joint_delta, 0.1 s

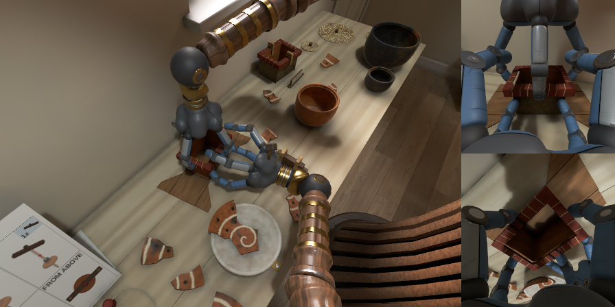R joints 24 76 -98 76 77 -79 -115, 762 -69 100, 0 0 -100, -98 18 0, 110, tips 0 -63 179, 78 3 178, -1 67 179, -79 3 179. L joints 27 53 -125 97 -49 -82 -112, 700 -55 109, 98 -18 0, -12 -70 70, 130, tips 0 75 179, 74 0 179, 0 -75 179, -75 0 179. Torso joints 411. Base. Camera 546 334 720, 17 -53 -83, -96 -29 -2

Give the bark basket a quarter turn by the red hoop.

R500500500500501500500485t500516497i455508491m499453484r546510491 L502499496505497496499501t500503500i503500500m500498499r497500500 B500500500
